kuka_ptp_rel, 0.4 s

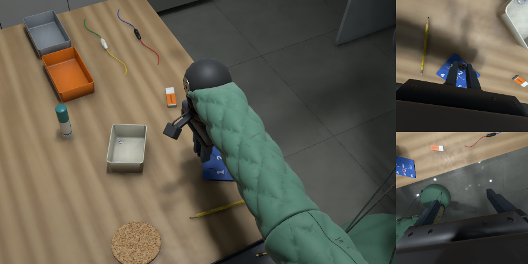R joints 35 125 -22 122 123 -89 14, 424 -606 1080, 0 0 -100, 0 -100 0, 110. L joints 99 2 -94 97 -82 85 -81, 606 -283 849, 1 0 -100, 6 -100 0, 19. Torso joints 462. Camera 916 286 1689, -30 -57 -77, -90 42 4

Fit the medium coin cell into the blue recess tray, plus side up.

R: PTP_REL {A1 0.03, A2 0.00, A3 -0.07, A4 -0.01, A5 -0.02, A6 0.01, A7 -0.03}
L: PTP_REL {A1 -1.28, A2 1.17, A3 -1.37, A4 3.38, A5 -1.77, A6 -1.45, A7 2.14}
L: GRIP(18.0)
